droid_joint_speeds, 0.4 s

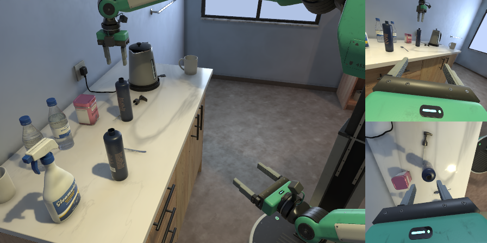R joints 29 90 -43 60 97 -78 -64, 396 -855 419, 0 0 -100, -55 83 0, 56. L joints 61 6 -126 75 -133 -43 13, 414 -202 257, -17 -99 0, -99 17 -1, 95. Torso joints 918. Camera 951 36 850, -59 -56 -58, -69 73 0

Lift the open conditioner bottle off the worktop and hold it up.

[-0.05, -0.02, -0.03, 0.01, 0.03, 0.07, 0.01, 0.62, 0.00, 0.00, 0.00, 0.00, 0.00, 0.00, 0.00, 0.13, 0.000]
